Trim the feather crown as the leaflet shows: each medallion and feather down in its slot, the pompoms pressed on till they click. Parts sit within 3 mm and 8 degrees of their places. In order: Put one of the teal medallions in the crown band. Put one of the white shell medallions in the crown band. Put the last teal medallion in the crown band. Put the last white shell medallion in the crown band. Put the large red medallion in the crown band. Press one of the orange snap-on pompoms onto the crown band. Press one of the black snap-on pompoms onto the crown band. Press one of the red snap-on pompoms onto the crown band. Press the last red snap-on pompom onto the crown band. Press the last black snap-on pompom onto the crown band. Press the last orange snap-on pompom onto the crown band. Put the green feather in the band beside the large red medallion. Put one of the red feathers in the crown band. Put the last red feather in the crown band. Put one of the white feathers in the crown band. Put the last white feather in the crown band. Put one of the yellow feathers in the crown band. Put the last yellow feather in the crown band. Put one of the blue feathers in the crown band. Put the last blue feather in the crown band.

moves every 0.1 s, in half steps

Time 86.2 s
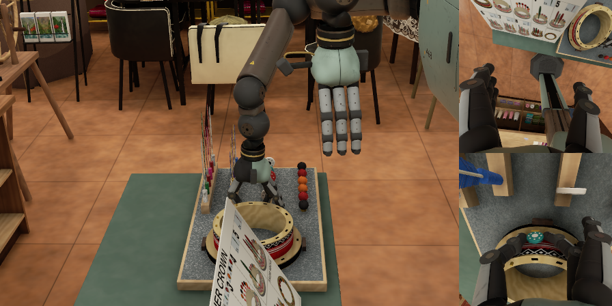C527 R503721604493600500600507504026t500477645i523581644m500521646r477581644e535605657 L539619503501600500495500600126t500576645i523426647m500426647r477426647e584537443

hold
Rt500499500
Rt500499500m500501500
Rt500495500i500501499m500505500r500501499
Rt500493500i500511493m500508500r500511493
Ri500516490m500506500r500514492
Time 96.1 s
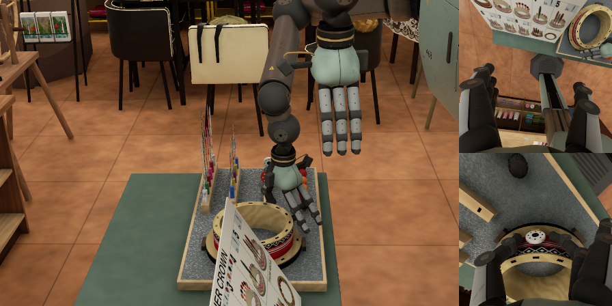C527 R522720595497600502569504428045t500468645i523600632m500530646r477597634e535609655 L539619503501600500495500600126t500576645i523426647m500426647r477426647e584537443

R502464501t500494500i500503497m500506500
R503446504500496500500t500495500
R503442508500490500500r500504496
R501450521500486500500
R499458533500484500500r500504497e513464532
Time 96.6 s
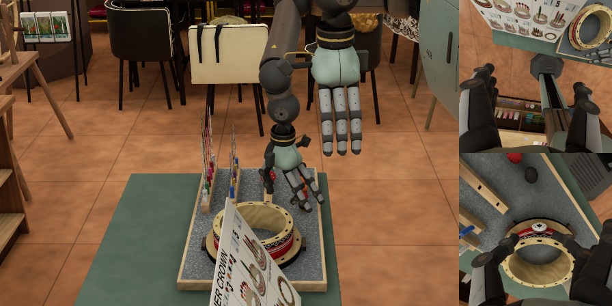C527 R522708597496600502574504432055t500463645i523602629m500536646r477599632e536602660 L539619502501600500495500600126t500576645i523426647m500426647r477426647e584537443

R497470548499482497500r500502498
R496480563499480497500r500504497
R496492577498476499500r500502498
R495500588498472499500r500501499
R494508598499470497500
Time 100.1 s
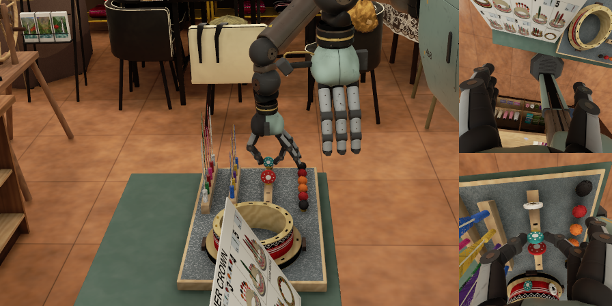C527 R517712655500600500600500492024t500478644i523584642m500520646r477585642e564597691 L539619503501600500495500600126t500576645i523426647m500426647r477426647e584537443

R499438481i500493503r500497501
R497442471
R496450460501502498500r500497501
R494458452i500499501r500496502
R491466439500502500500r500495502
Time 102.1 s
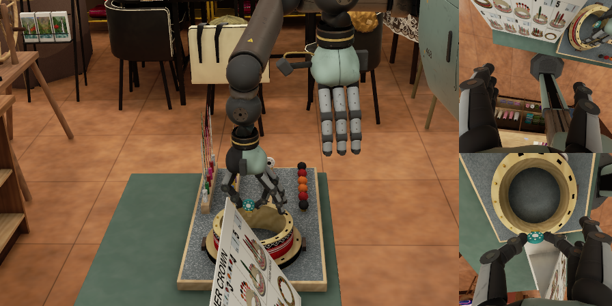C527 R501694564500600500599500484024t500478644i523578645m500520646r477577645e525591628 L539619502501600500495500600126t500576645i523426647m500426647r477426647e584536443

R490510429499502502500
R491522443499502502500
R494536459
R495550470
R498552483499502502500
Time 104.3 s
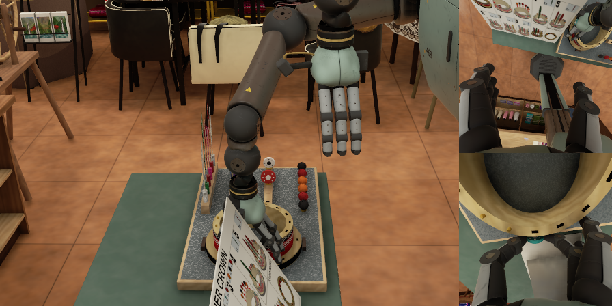C527 R498716551498600500598502483024t500478644i523578645m500520646r477577645e526606609 L539619502501600500495500600126t500576645i523426647m500426647r477426647e584536443

R503508504
R501508503
R502506501
hold
hold
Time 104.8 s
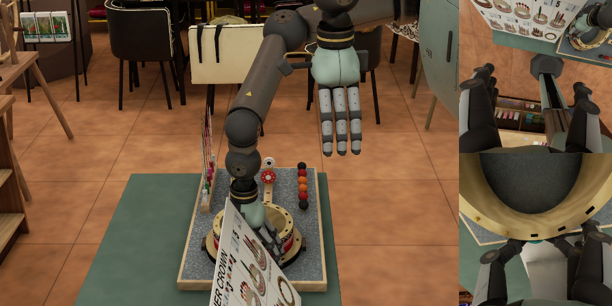C527 R498719551498600500598502482024t500478644i523578645m500520646r477577645e527608608 L539619502501600500495500600126t500576645i523426647m500426647r477426647e584536443

hold
R501504503
R501508503
R504510502
R504508502
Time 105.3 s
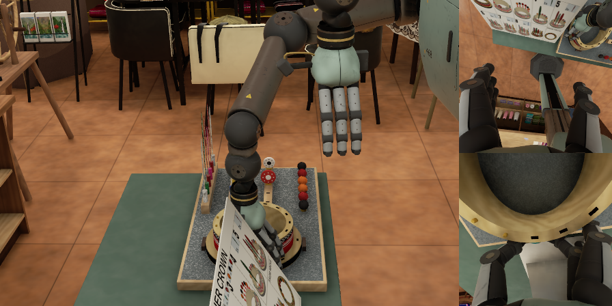C527 R498720551498600500598502482024t500478644i523578645m500520646r477577645e527609608 L539619502501600500495500600126t500576645i523426647m500426647r477426647e584536443

hold
hold
hold
hold
R501500503
hold
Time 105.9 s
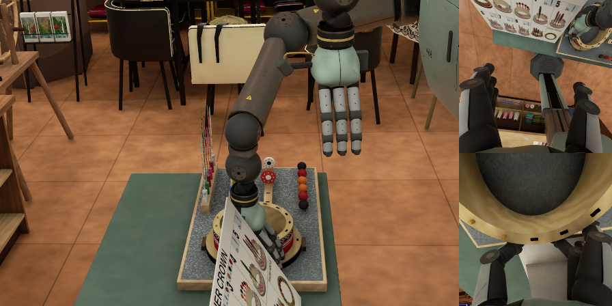C527 R498721551498600499598502482024t500478644i523578645m500520646r477577645e527609608 L539619502501600500495500600126t500576645i523426647m500426647r477426647e584536443

R503500504
hold
hold
hold
Rt500508498m500488496
Rt500499500m500499500
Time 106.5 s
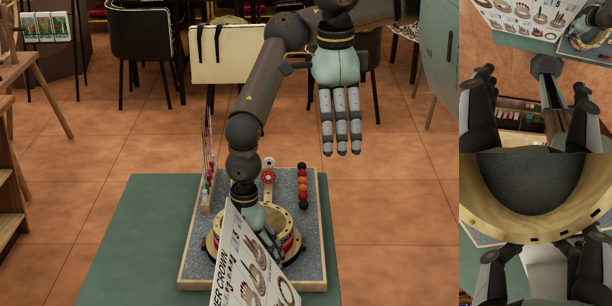C527 R498721551498600499598502482025t500478644i523578645m500520646r477577645e527609608 L539619502501600500495500600126t500576645i523426647m500426647r477426647e584536443

Rm500501500
hold
Rt500499500
R502498501m500501500
Rt500495500i500502499m500505500r500502499
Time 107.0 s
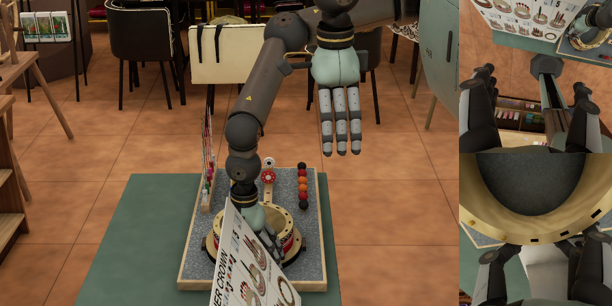C527 R498721552498600500598502482029t500476644i523578645m500522646r477577645e527609608 L539619502501600500495500600126t500576645i523426647m500426647r477426647e584536443

Rt500493500i500513493m500507500r500512494
Rt500494500i500514492m500505500r500517491
Rt500497500i500514492r500514492
Ri500513491r500513491
Ri500511492r500510492
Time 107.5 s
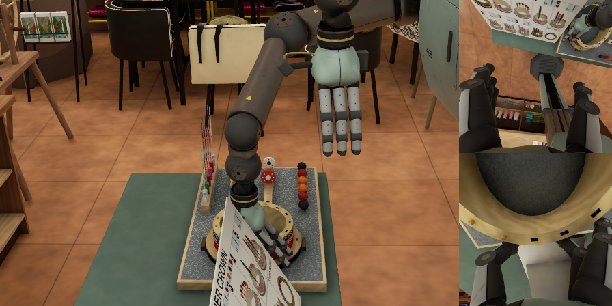C527 R498721551498600500598502482040t500470645i523597634m500528646r477597634e527609608 L539619502501600500495500600126t500576645i523426647m500426647r477426647e584536443

Ri500507494
hold
Ri500502498r500503497
R504486502t500496500m500504500
R503462504t500492500m500508500
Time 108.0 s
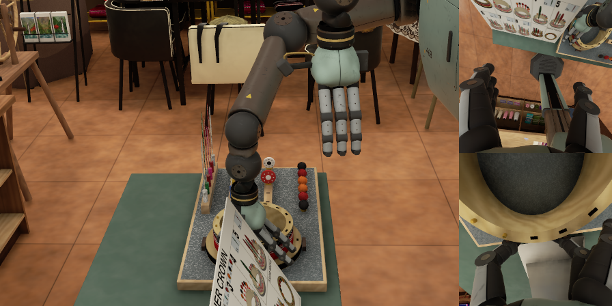C527 R498719551498600499598502482044t500469645i523602629m500530646r477600632e527608608 L539619502501600500495500600126t500576645i523426647m500426647r477426647e584536443

R503442506t500491500m500509500r500504496
R504430509
R508432515501498498500r500503498
R511442522e493458521
R516450531
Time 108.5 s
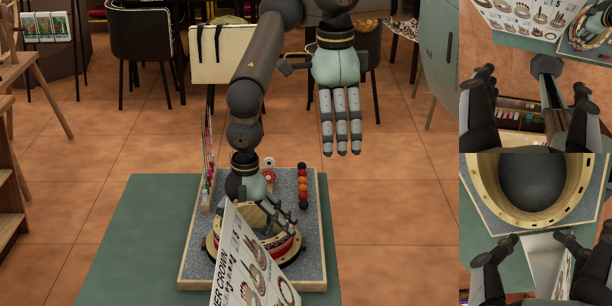C527 R500703555498600500599502483059t500461645i523602629m500538646r477602630e525597615 L539619502501600500495500600126t500576645i523426647m500426647r477426647e584536443

R518456539
R521462551500498500500
R525472560
R529478569
R535484579501498498500
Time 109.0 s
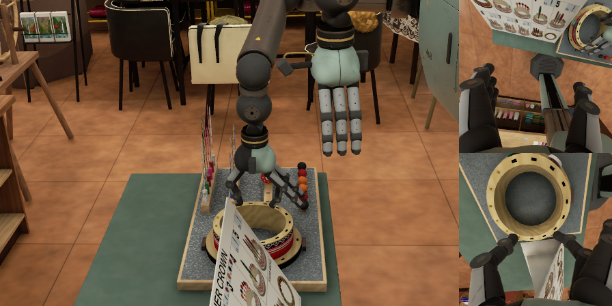C527 R506694570498600500599502484059t500461645i523602629m500538646r477602629e526591632 L539619502501600500495500600126t500576645i523426647m500426647r477426647e584537443

R539490590
R541496598501498498500
R540500600e532488594
R538502599500498500500
R534504599500496500500
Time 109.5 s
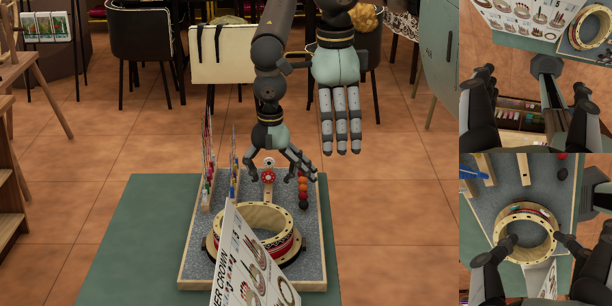C527 R516694597498600500599502487059t500461645i523602629m500538646r477602629e534588657 L539619503501600500495500600126t500576645i523426647m500426647r477426647e584536443

R530508602
R523512602501498498500
R518514600
R513516601501498498500e560502570
R508518601e558502557
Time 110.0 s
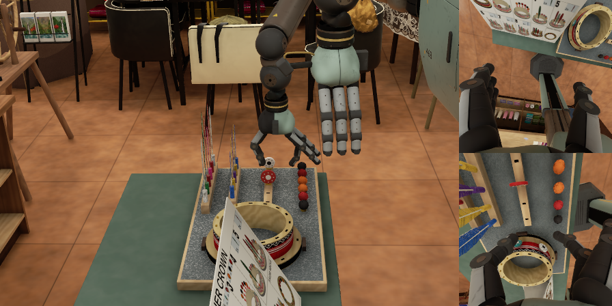C527 R521697622499600500599501488059t500461645i523602629m500538646r477602629e550589679 L539619503501600500495500600126t500576645i523426647m500426647r477426647e584537443

R503522603500498500500e560508554
R496524599500496500500
R493528600e554524539 Le496498500
R492530602500498500500
R492528597
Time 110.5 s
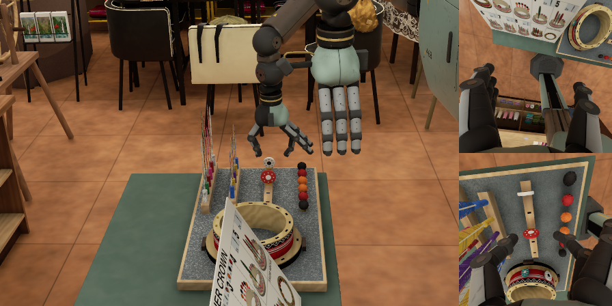C527 R519706653500600500600500491059t500461645i523602629m500538646r477602629e566594692 L539619503501600500495500600126t500576645i523426647m500426647r477426647e584537443

R491526590
R494526571500498500500
R497528546
R500522522
R501510507
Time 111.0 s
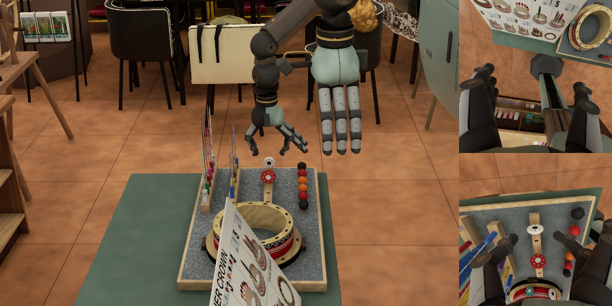C527 R518713667500600500600499492059t500461645i523602629m500538646r477602629e570597695 L539619503501600500495500600126t500576645i523426647m500426647r477426647e584537443

hold
hold
R504496497
hold
R501504498t500503500m500497500
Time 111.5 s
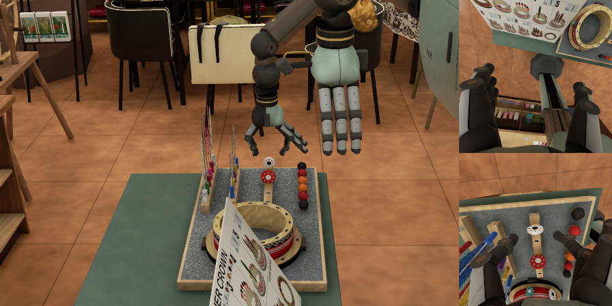C527 R518713667500600500600500492059t500461645i523602629m500538646r477602629e570597695 L539619503501600500495500600126t500576645i523426647m500426647r477426647e584537443

R502518496t500507500m500493500
R503526495t500510500m500490500
R503528495t500512500m500489500e492520494
R502524496t500512500m500489500
R503516499t500505500m500496500
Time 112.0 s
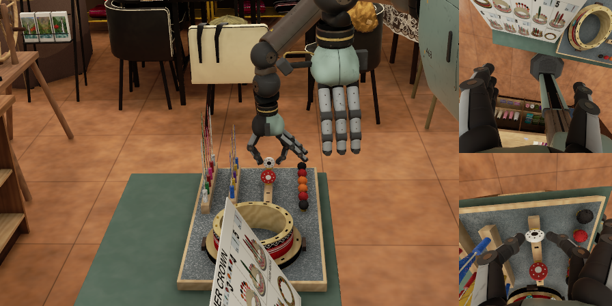C527 R518720667501600500600499492032t500474645i523602629m500524646r477602629e568600693 L539619503501600500495500600126t500576645i523426647m500426647r477426647e584536443

Rt500504499i500499501m500493498r500499501
R503500499t500509497i500494505m500485495r500494505
Rt500515495m500477492
Rt500515495i500494505r500494505
Rt500515495i500494505m500478492r500494505
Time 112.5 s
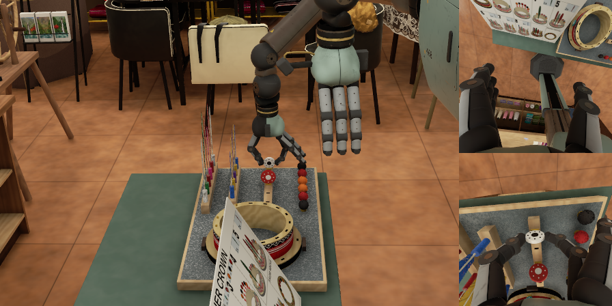C527 R518720667500600500600500492028t500476644i523596634m500521645r477596634e568601693 L539619503501600500495500600126t500576645i523426647m500426647r477426647e584536443

Ri500493505r500493505
Rt500515495i500493505r500493505
R501488498i500493504r500493504
R503470499i500493504r500493504
R505456491500496500500
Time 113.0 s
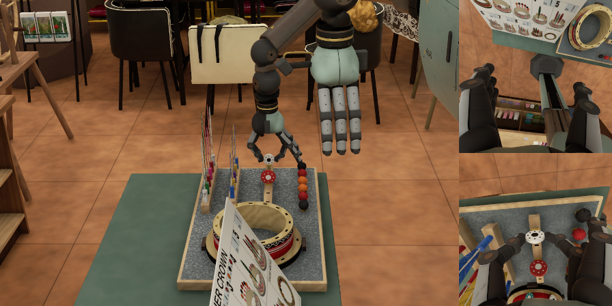C527 R518717667500600500600500492028t500476644i523587641m500521645r477587641e569600694 L539619503501600500495500600126t500576645i523426647m500426647r477426647e584536443

R508452477500490500500i500494503r500494503
R512452455500484500500
R517450432500480500500i500495502r500495502
R519452415500478500500i500496502r500496502
R519454408500478500500e465482481
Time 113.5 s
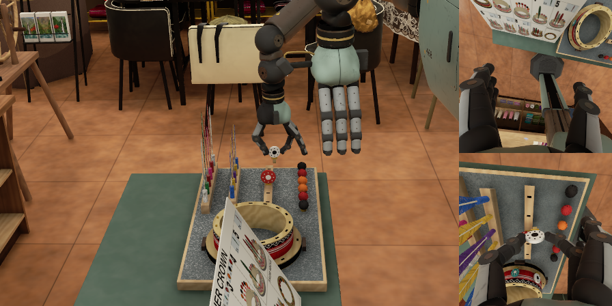C527 R521705653500600500600500507028t500476644i523579644m500521645r477580644e569596694 L539619503501600500495500600126t500576645i523426647m500426647r477426647e584536443

R519460404500476500500
R513466405501476498500
R509474401501478498500
R505480396500476500500
R502486397500476500500
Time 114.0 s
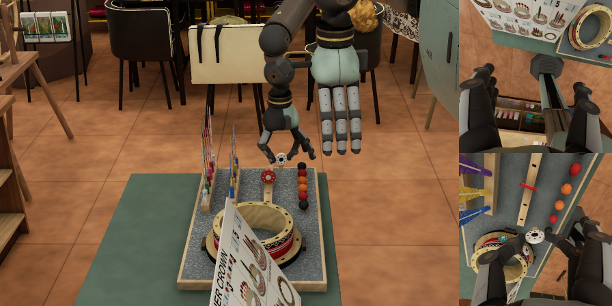C527 R524696623500600500595500532028t500476644i523578645m500521645r477578645e555593684 L539619503501600500495500600126t500576645i523426647m500426647r477426647e584537443

R500490396500476500500e428494426
R498492395500476500500e428492417
R496496396500476500500
R494498395498476499500
R495498393498476499500
